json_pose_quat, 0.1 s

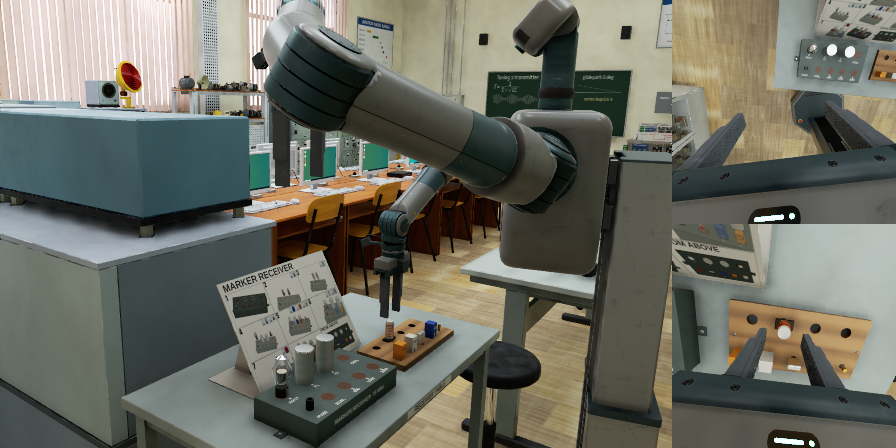R 457 -318 112, 0 0 -100, -24 -97 0, 56. L 454 299 580, 0 0 -100, 0 -100 0, 128. Base. Camera 28 1200 709, 36 -91 -21, -93 -37 2
{"right": {"position": [0.457, -0.318, 0.112], "rotation": [0.001, -0.993, 0.120, -0.001], "gripper": 0.056}, "left": {"position": [0.454, 0.299, 0.580], "rotation": [0.000, -1.000, 0.000, 0.001], "gripper": 0.128}, "base": [0.000, 0.000, 0.000]}

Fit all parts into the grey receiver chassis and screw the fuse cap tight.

{"right": {"position": [0.457, -0.318, 0.103], "gripper": 0.042}, "left": {"position": [0.455, 0.299, 0.579]}}
